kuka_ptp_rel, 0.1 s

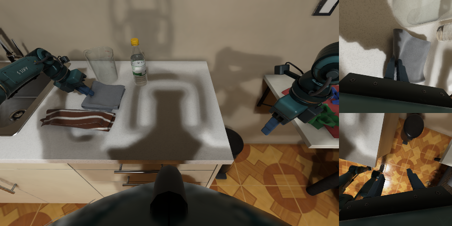R joints 115 71 -120 122 -90 77 21, 389 -303 1043, 9 1 -100, 48 -87 4, 61. L joints 73 36 -78 34 -74 68 -13, 644 348 943, 23 -38 -90, -11 -92 37, 8. Torso joints 482. Base. Head 0 48. Camera 108 0 1408, 67 0 -74, 0 -100 0

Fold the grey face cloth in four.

L: GRIP(29.7)
